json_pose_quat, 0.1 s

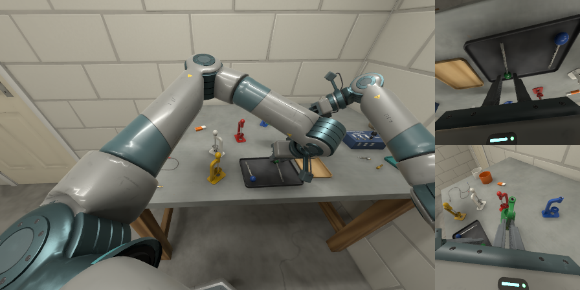R 725 108 977, -14 76 -63, 96 -7 -29, 9. L 607 73 881, 48 30 -82, -53 85 0, 31. Camera 129 47 1286, 65 42 -63, 54 -84 0
{"right": {"position": [0.725, 0.108, 0.977], "rotation": [0.375, -0.700, -0.571, -0.208], "gripper": 0.009}, "left": {"position": [0.607, 0.073, 0.881], "rotation": [0.288, -0.265, 0.916, 0.083], "gripper": 0.031}}

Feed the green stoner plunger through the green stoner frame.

{"right": {"position": [0.725, 0.107, 0.977], "gripper": 0.000}, "left": {"position": [0.608, 0.074, 0.873]}}
